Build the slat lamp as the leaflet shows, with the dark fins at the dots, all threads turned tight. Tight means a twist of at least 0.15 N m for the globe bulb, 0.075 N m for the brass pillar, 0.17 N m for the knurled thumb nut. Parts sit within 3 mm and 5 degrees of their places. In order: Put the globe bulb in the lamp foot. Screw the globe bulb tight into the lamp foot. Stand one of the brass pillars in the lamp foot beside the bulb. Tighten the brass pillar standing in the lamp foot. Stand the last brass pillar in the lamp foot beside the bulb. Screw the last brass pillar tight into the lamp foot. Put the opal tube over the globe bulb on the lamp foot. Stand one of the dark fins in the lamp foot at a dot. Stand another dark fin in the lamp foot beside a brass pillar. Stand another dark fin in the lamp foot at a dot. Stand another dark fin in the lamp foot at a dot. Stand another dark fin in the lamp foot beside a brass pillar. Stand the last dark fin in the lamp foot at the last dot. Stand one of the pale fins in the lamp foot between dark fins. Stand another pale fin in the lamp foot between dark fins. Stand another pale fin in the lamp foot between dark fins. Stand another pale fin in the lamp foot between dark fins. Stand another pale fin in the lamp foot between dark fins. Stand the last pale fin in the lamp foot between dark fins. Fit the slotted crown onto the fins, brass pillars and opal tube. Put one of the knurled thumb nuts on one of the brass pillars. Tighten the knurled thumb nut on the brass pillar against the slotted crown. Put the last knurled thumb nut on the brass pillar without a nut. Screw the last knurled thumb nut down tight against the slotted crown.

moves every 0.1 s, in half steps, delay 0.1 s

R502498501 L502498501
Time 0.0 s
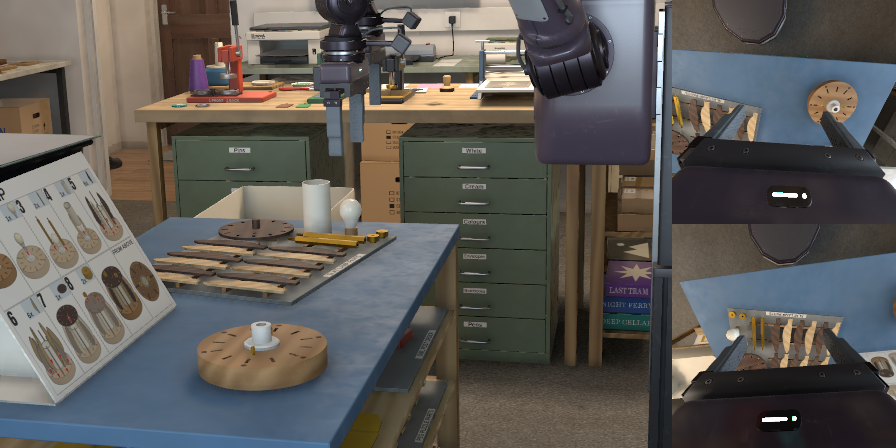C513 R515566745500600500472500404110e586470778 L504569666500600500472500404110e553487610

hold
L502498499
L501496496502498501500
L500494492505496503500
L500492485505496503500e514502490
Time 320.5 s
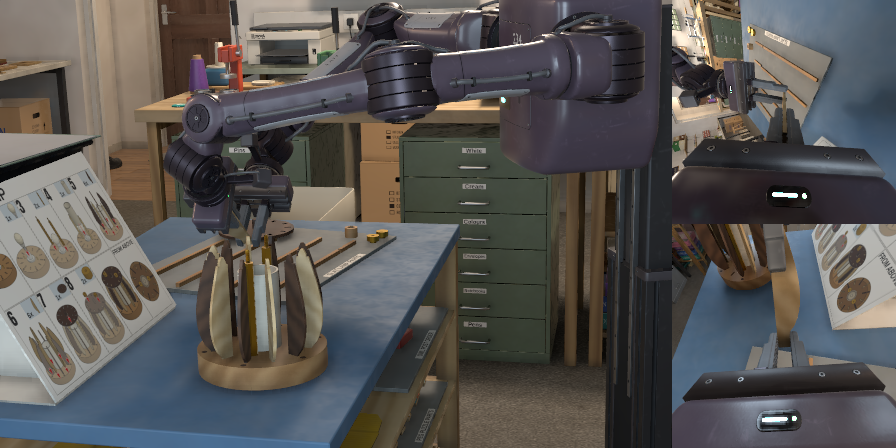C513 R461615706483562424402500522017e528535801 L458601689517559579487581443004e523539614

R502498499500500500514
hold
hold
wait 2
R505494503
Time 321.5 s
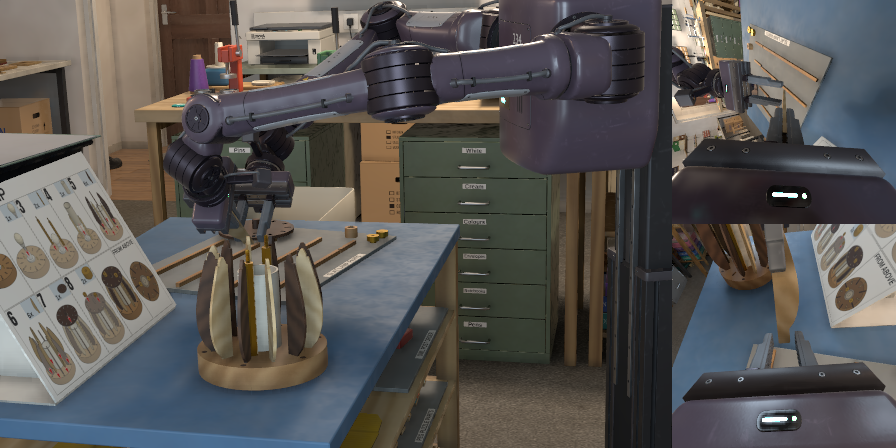C513 R462612708483562424402500522031e531534803 L458601689517559579487581443004e523539614

R506486513
R504492505
hold
hold
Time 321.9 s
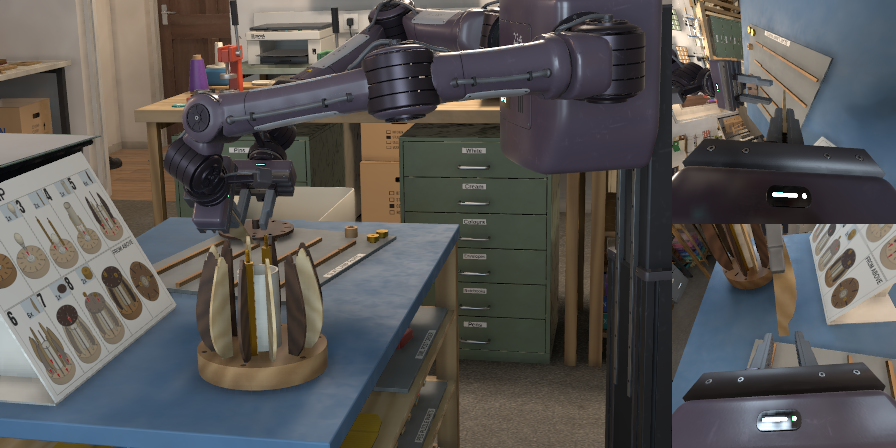C513 R463609712483562424402500522031e534533805 L458601689517559579487581443004e523539614

hold
R502498508502500499503 L508496493499504504500
R501500518506500498500 L513494486501512510500
R501506539512500497500 L519490472502524522500
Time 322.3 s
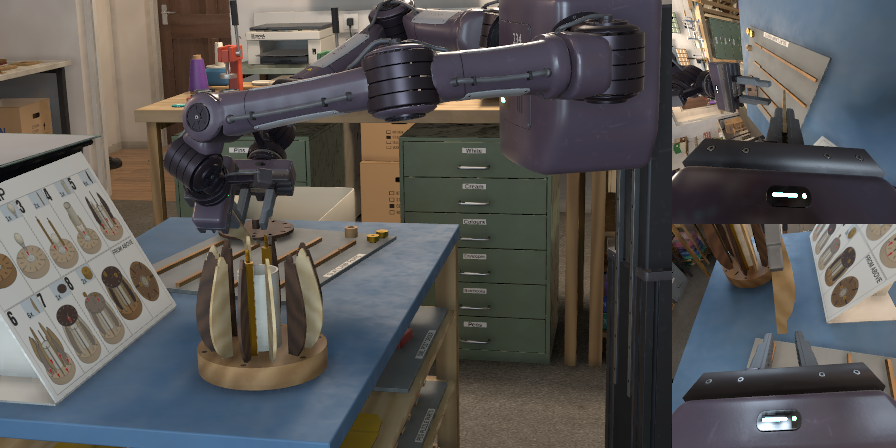C513 R463609714483563424402500522031e534533806 L458601688518559579483580443004e523538614

R499510561515502495500 L525488459501536533500
R498512580519502494500 L533484449504544541500
R499512590522502491500 L537482443505552544500
R500514592522504491500 L539482441505556544500
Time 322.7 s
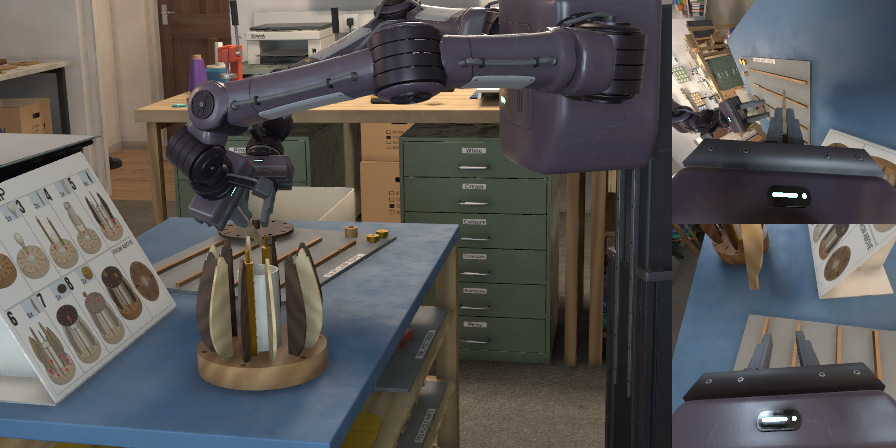C513 R462612729485573433403501523034e537531807 L464598679523563574447572455004e525532609

R500514592524506491500 L537482441507556544500
R498514592524506491500e498502499 L536482439508556541500
R497514590524506491500e493504496 L538482439510558541500
R500514592526506490500 L538482439511560538500
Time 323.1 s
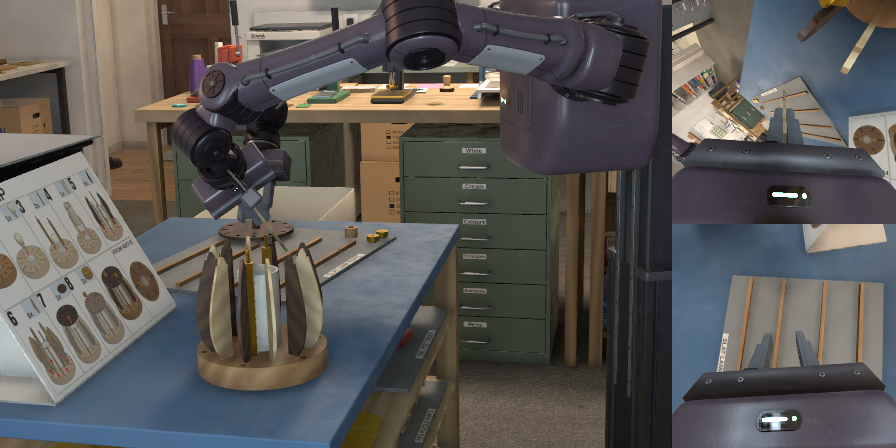C513 R461615750488584448404503528034e539530809 L471594666532569565414550489004e529520604

R497510590526508490500 L536482439513560536500
R498512592526510490500e481500487 L538482437513560536500
R498514592526508490500 L538480437514560533500
R499512588524510491500 L535484442513556530500
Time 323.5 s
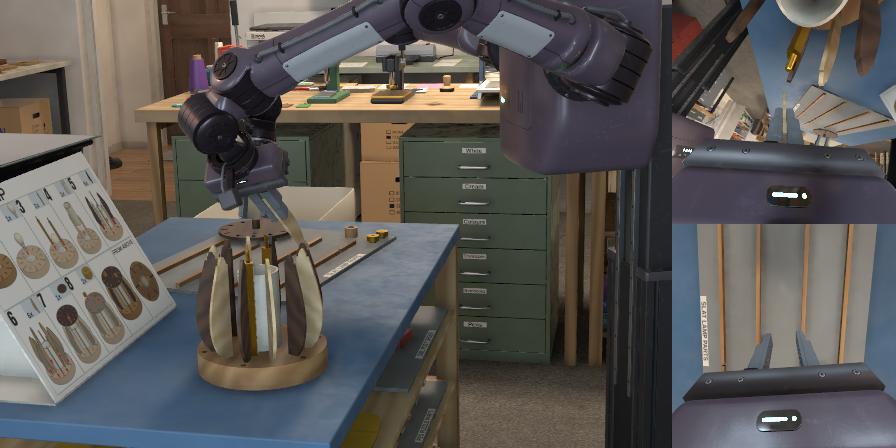C513 R460619770492593465406505535034e538529808 L479591653539573555409522535004e534508603

R498508584523510493500 L532490445508552529500
R498510586523510493500e476504482 L524504453496544530500
R499510590525512493500e473508481 L515520464483532534500e507482508
R501510587523512493500e473504479 L507540475468520541500e512488490
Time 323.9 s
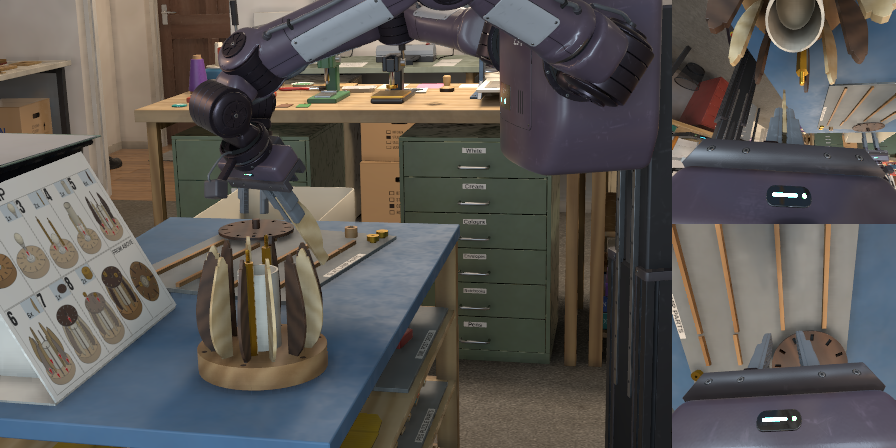C513 R459621790496598483410504543034e535529805 L485590642539582542425502566004e537501604

R500508584521512494500 L499552482457508546500e510502478
R501506568517510495500 L494550485455502545500e505512480
R503506551514508498500 L492544486459500539500e496518487
R501502531510504499500 L493530492473500529500e492518494
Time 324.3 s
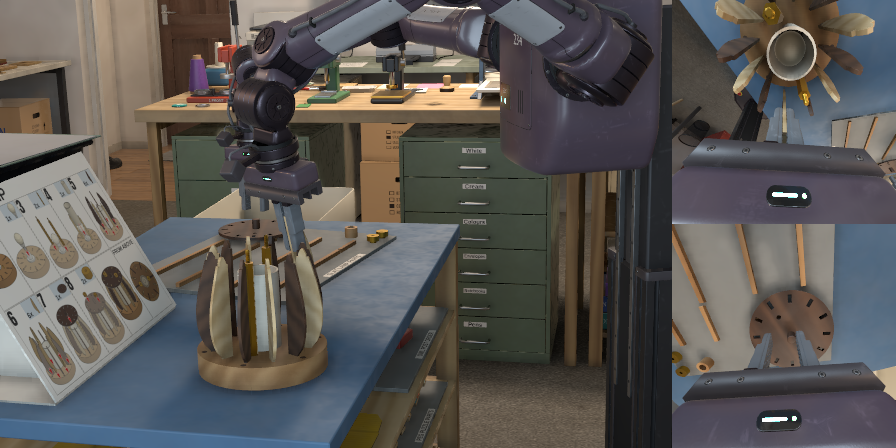C513 R459624807499600497414501550034e530530802 L484601638512599511429500571004e540500599

R501500516506502498500 L496516495484500517500e493514498
L501506496492500509500
hold
hold
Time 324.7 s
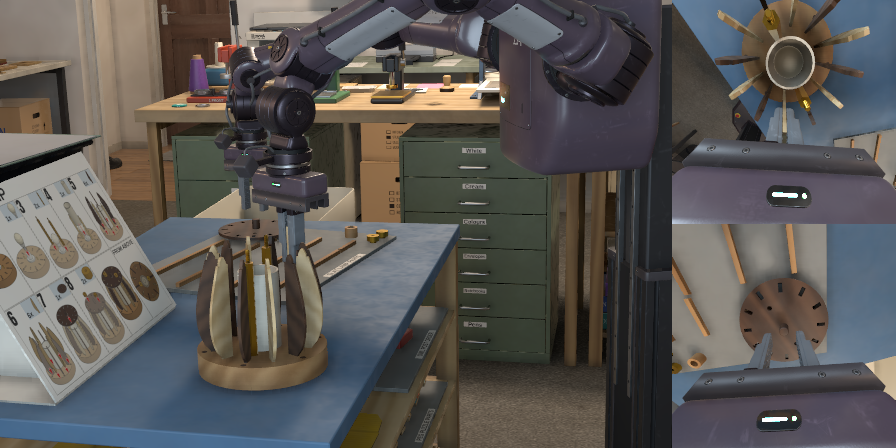C513 R458624811500600500414500552034e529530801 L483604637500600500429500571004e540502597

hold
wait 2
L499500498
hold
hold
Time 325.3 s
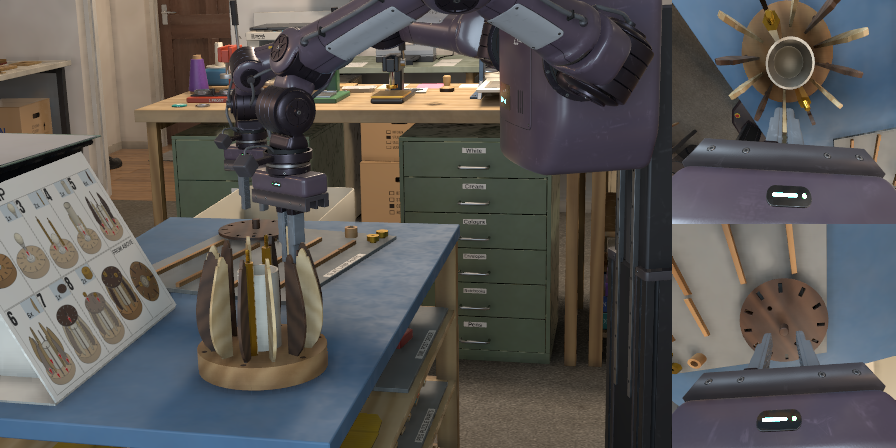C513 R458624811500600500414500552034e529530801 L483604637500600500429500571004e540502598

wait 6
L504500499
L502502499
L502504499e491516498
L501506498e490522495
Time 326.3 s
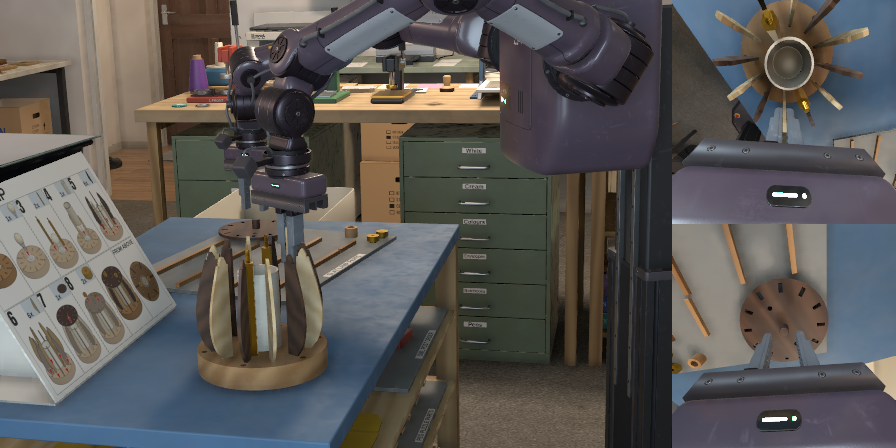C513 R458624811500600500414500552034e529530801 L483605637500600500429500571004e539503598

L503508497e491520497
L503510497e491518498
R504498499 L504510499e491520498
L504510499e491520498
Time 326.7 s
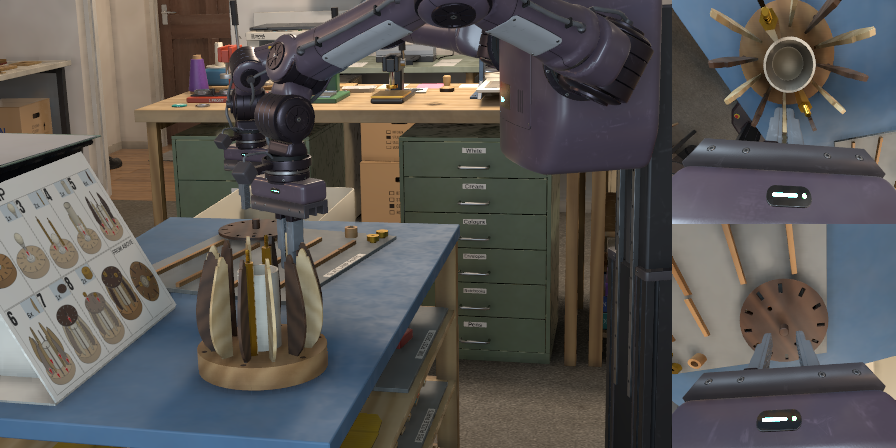C513 R458624811500600500414500552034e529530801 L483607637500600500429500571004e538507596

L502508499e492516500
L502508499
L504510499
L504510499
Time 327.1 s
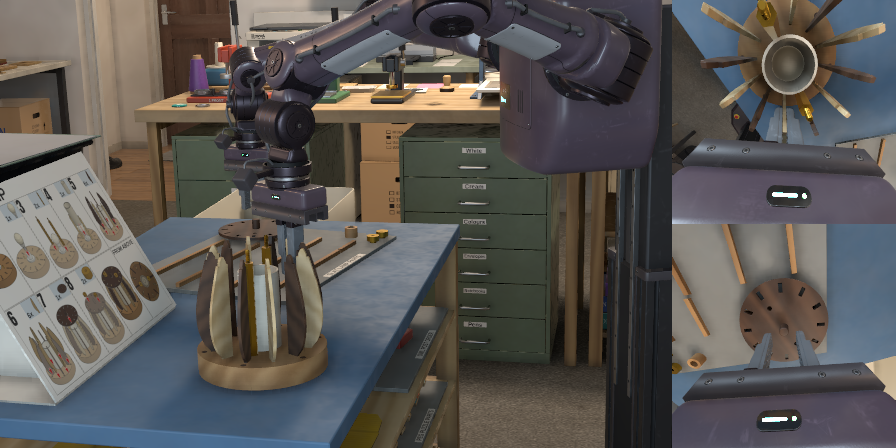C513 R458624811500600500414500552034e529530801 L483609637500600500429500571004e537510595

L503510497
L501510498
L502508499
hold
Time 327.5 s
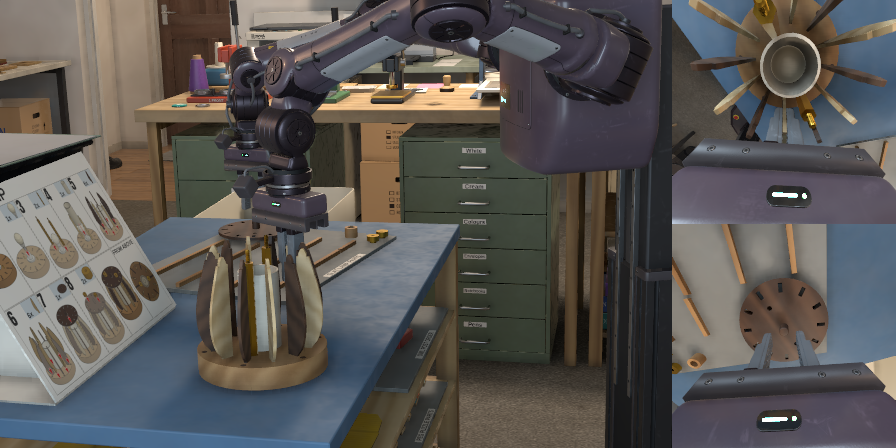C513 R458624811500600500414500552034e529530801 L483612637501600500429500571004e537511595

L504502499
hold
hold
L501500498
hold
